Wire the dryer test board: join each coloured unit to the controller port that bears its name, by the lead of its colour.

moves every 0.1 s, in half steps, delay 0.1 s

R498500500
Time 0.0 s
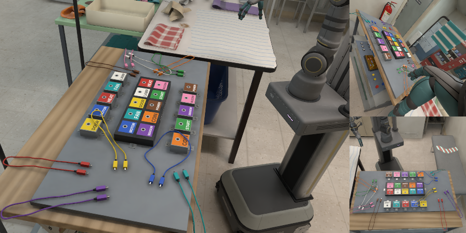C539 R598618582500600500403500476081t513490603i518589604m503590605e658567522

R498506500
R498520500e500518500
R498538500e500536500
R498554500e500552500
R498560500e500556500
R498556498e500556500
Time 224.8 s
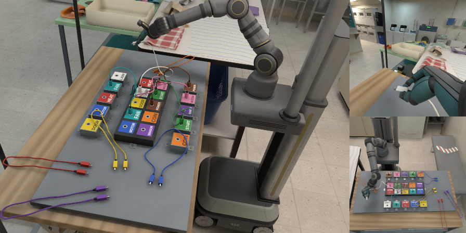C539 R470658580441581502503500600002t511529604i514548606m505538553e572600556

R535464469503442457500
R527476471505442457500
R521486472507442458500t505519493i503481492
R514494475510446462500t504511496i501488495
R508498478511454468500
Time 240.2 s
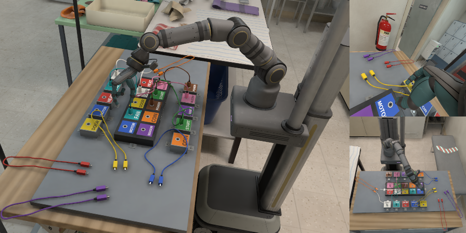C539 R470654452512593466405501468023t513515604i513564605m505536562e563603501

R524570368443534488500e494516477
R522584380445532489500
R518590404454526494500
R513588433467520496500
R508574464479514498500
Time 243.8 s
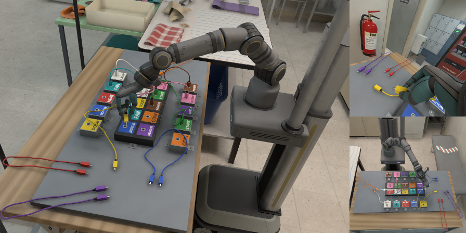C539 R473654440502594466400499493002t513528604i513547605m506537553e571602488

R491486621582502506500
R490496619583502508500
R492500619583502508500
R492502619583502508500
R492504619582500506500
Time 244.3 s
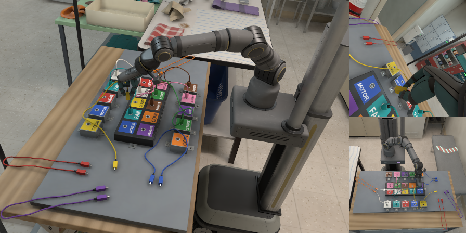C539 R471651466496598521400497494002t513528604i514547605m506538553e574603483

R490516617582500506500e507532458
R490536615580500506500
R492562595566500505500
R494584560543500503500
R497588529t503522491i504478489
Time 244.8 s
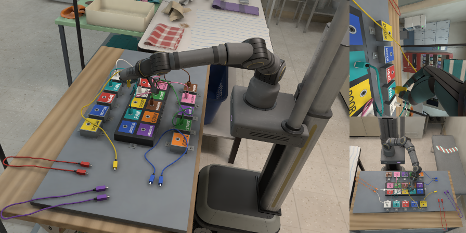C539 R469657490493574567400496493002t513528604i514547605m506538553e575609476

R498580511t502514495i502485494
R507558503t502511496i502488495
R518538497
R530520495t501513496i503487495
R537510491i502487495
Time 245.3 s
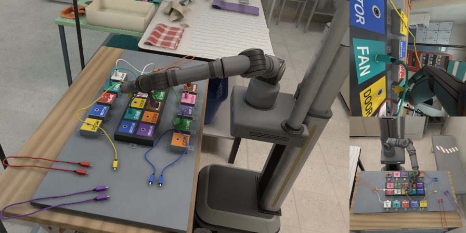C539 R470670491493570571400496493003t513527604i514547605m506538553e575616471

R533504492
hold
hold
R502500502
hold
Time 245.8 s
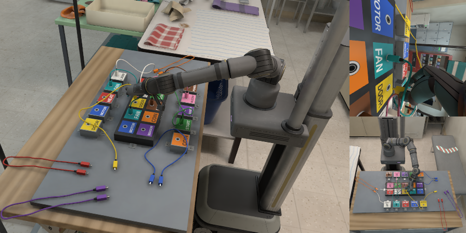C539 R475671490493570571400497493003t513527604i513547605m506538553e579614468

hold
R503504504493500505500
R505506505487500508500
R505510505487500508500
R503510504
R500512502
R500510502
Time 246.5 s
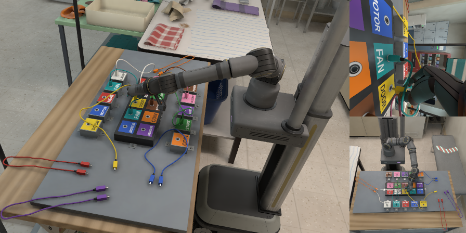C539 R476672490490574567401492493003t513527604i513547605m506538553e581613468

R500510502
R500510502
hold
Rt502516495i503484494
Rt503518494i504481492
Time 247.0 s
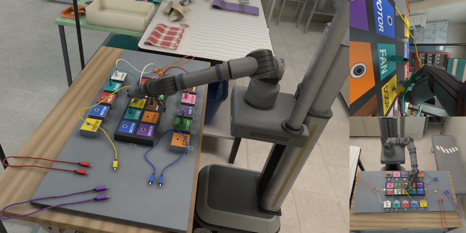C539 R476674490490574567401492493003t512527604i513548605m506538553e581614467

Rt503520492i504479490
Rt504522491i505476488
Rt504525490i505474487
R500506502t505529486i506470483
R505510503t506530485i507469482
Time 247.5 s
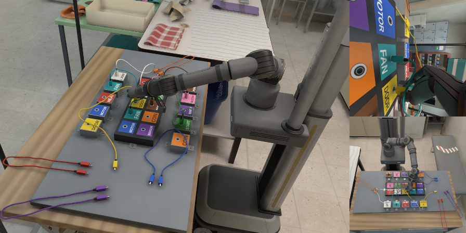C539 R476674490490574567401492493001t511529604i513548606m506538553e581615467

R507514503500498500500t506530485
R507516503500494500500
R507518505500488500500
R507518505500480498500
R507518507500472498500
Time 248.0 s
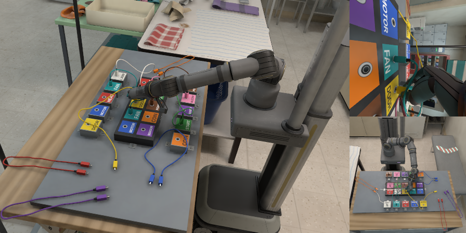C539 R476675490486574566401491489000t509530603i513549606m506538553e582614467

R506518509500466498500
R506518509502462498500
R506518511502460498500i507467481
R506514509502466498500
R501504508
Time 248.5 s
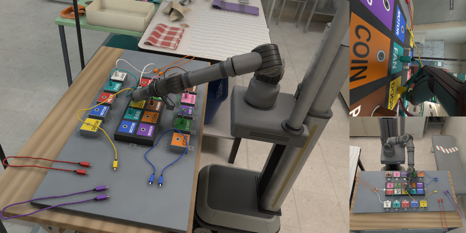C539 R476677490471573561406491466000t507531603i513549606m506538553e585610468

R499498506500490498500
hold
hold
hold
R499500504t507529486
R499498504t506521491i505476488m500500502
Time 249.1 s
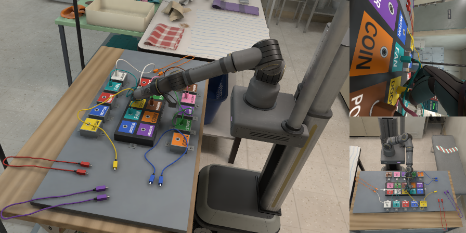C539 R476676490467574559409492459000t509530603i514549606m506538553e585607471

Rt504504498i501494496m500499506
Rt504492501i500507499m500500506
R502492500t503491501i499510500m500499507
R507482493t503491501i499510500
R513464481t502492500i500505500
R517446471t501494500i500501500
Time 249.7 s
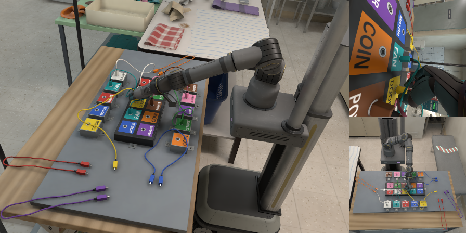C539 R476675490467574559409492460012t513523604i513557605m506536561e585606471

R520436464i500499500
R520438466
R516454477t500501500
Rt499503500
hold
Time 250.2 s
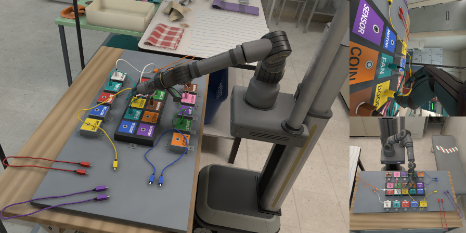C539 R480665483467574559409492459017t514517604i513558605m506536562e591600473

hold
Rt500501500
hold
R498486500498500500500t500494500i500506500
R498462500496502499500
R496446499489504494500
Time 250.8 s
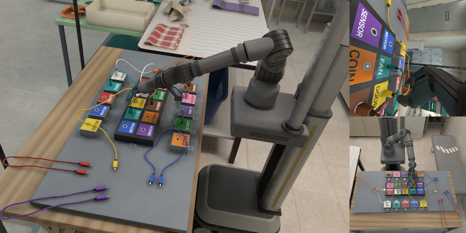C539 R481663483467574559409492459016t513519604i513560605m506536562e592600474

R494442499478506490500t500498500
R493450497473506486500
R493464497473506486500
R496478499480504491500
hold
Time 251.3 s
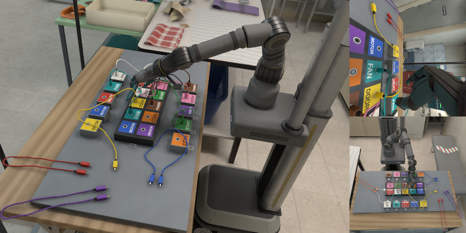C539 R480654482474583550407493464023t513514604i513564605m506536562e589593484

hold
R500498500498500498500
hold
hold
hold
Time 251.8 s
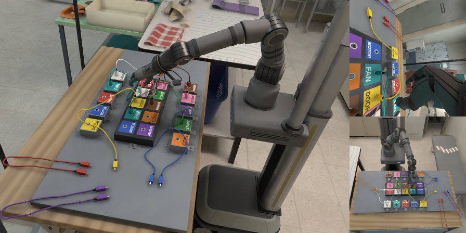C539 R480652481476586546407493465023t513514604i513564605m506536562e589592486

hold
hold
R499500504
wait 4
B500508500
B500521500
B500536499
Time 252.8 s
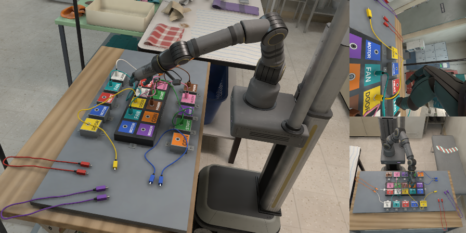C539 R479652480477586546407493465023t513514604i513564605m506536562e588592486

R499502494 B500548499
B500557499
B500561499
B500562499
B499558499
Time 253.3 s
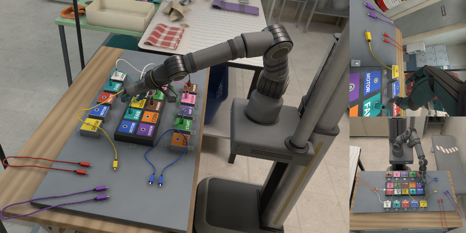C539 R475653453477586546406493465023t513514604i513564605m506536562e584592461

B499550500
B500539500
B500525500
hold
hold
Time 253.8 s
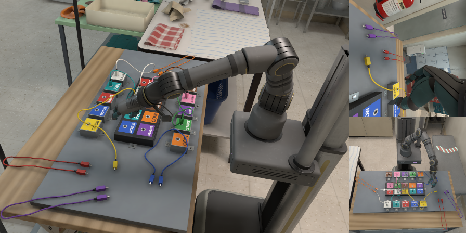C539 R472653433477586546406494465023t513514604i513564605m506536562e581592438

hold
hold
hold
hold
hold
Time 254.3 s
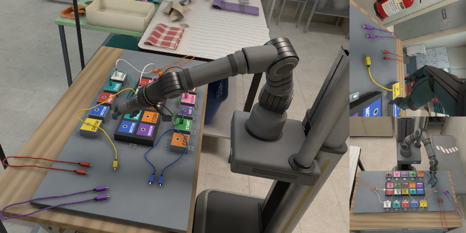C539 R472653433477586546406493465023t513514604i513564605m506536562e581592438

R498496500489502496500
R493494497476506490500
R489494494458510483500
R486494492446512479500
R486494490435514477500
R486494490431514478500
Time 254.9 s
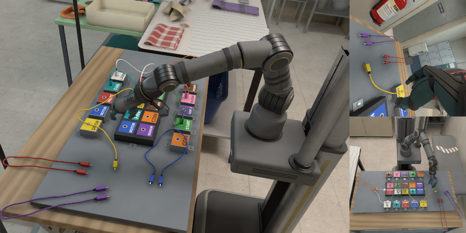C539 R471653432485594531405495471023t513514604i513564605m506536562e577591443

R486496488429514478500
R488498488429512480500
R488506488428512482500
R488514488428512484500
R488532488429514486500
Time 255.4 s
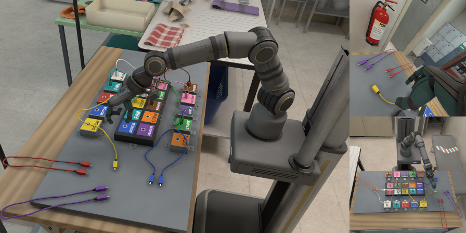C539 R469653427501599484402498482023t513514604i513564605m506536562e570591453

R488550488429514488500
R488572490431512490500
R490586492436512493500e448538552
R493594495446510495500e447544548
R495592497457510497500e452546539
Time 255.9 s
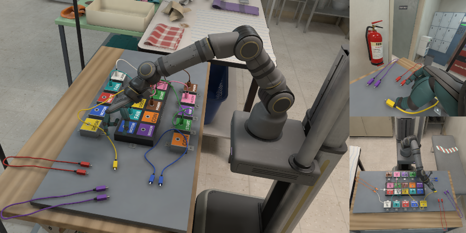C539 R467663423506580440400501490023t513514604i513564605m506536562e562596463

R496578501473506499500
R498562502
R500536502
R500518500498500500500
hold
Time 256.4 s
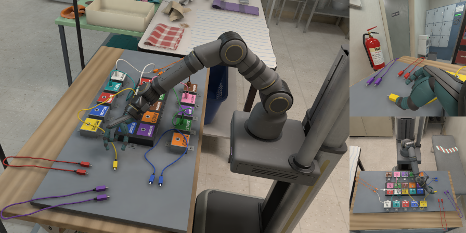C539 R466677422505567426400500494023t513514604i513564605m506536562e554603469

hold
R500498502
hold
R501508494t500505500i500495500
R502526477502498502500
R502540465504498501500t500505500i500495500
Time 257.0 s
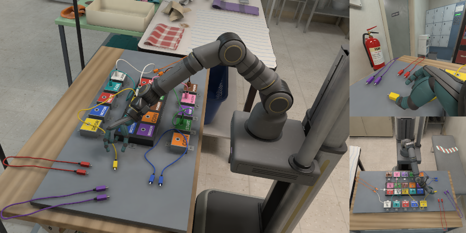C539 R466679422505567426400500494020t513516604i513562605m506536562e554604469

R504544465t500504500i500496500
R503540473t500503500i500496500
R503528483t500503500i500496500
R501516494t500504500i500495500
Rt500504500i500495500
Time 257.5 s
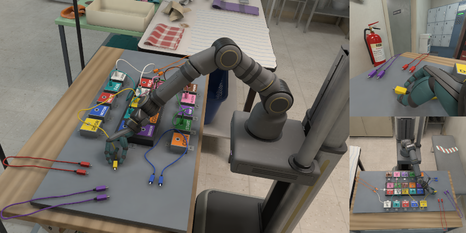C539 R467687416505568427400500493011t513522604i513555605m506536562e551608468

R500502500t500504500i500495500
Rt500504500i501495500
Rt500504500i501495500
Rt500504500i501495500
Rt500505499i501494498
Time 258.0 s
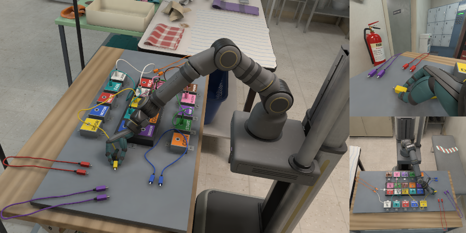C539 R467687416505568427400500493004t513526605i514549606m506536562e550608467

Rt501512496i502487495m500500498
Rt502519492i503482491m500500497
Rt501512496i502490496
Rt501508497i501493497m500500497
hold
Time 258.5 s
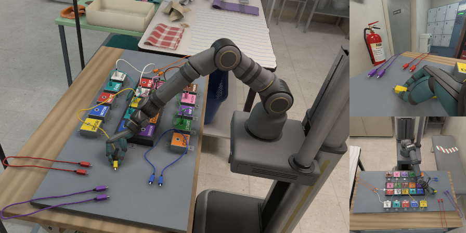C539 R467687416505568427400500493002t513528604i514548605m506536559e550608467

Ri500491497m500500497
hold
hold
Rm500500497
R500484502502498500500t501510497i502490496
R499456504t501511497m500501498
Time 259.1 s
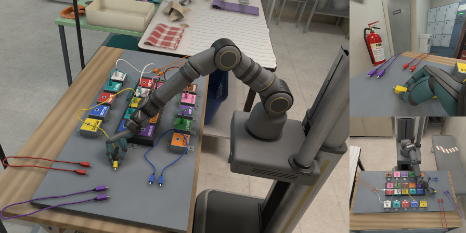C539 R467687416505568427400500493003t513527604i513548605m506536555e550608467

R492420512510492500500t501512497i502489496
R483388521521484502500
R473368529534474506500m500501499
R466362538546466508500
R461374543555460513500
